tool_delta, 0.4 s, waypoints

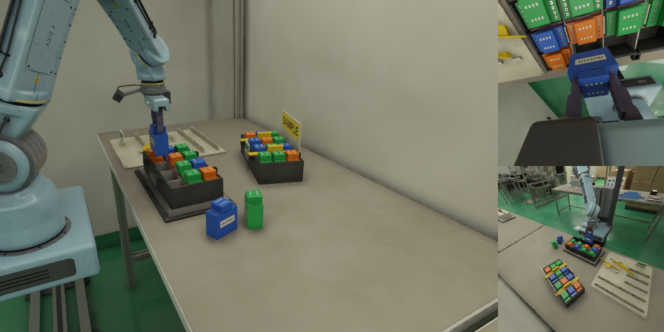R -259 265 958, 0 100 0, 48 0 -88, 35. Base. Camera 441, 0 38 93, 100 -1 0

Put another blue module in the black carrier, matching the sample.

R500499535500500500492 B500500500
